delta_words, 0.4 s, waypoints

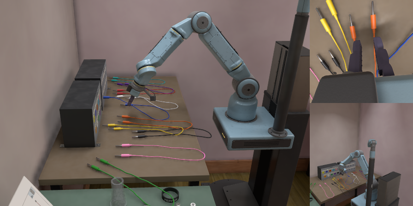R -114 649 1372, -42 91 3, 8 0 100, 20. Base. Camera 748, 1 43 90, 100 -1 0

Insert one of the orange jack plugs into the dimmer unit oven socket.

R right 17 down 27 near 39 cw 2 B500500500
